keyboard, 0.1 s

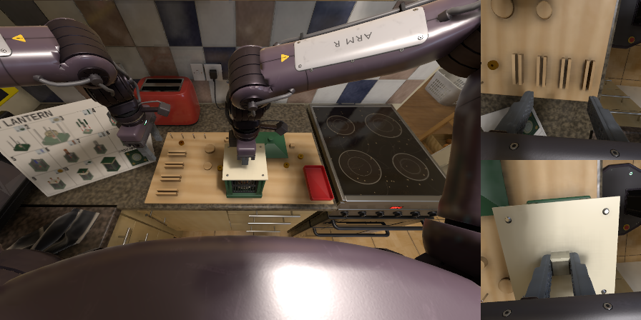R 15 429 282, 0 100 0, 0 0 -100, 21. L -271 406 307, 0 100 0, 0 0 -100, 66. Base. Head 0 57. Camera 629, 0 84 54, 100 0 0

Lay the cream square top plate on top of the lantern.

R> f2 x10
